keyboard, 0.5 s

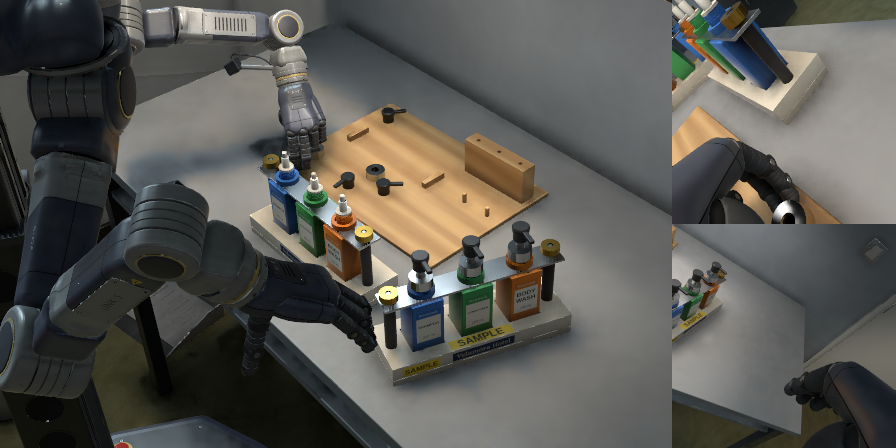R -90 776 763, 0 100 0, 92 0 38, 96, tips 15 -12 123, 21 106 124, 4 106 125, -13 107 122, -28 104 102. L -154 1136 1608, 1 100 0, -24 0 97, 29, tips 15 -22 125, 24 -66 126, 6 -66 126, -10 -40 66, -21 -39 59. Base. Camera 1160, -5 63 78, 100 7 0

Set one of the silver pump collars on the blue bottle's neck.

L> a1 r19 x17 thumb 1 -9 -3 index -1 6 -1 middle -1 5 -2 ring 0 0 -4 little 1 0 -3
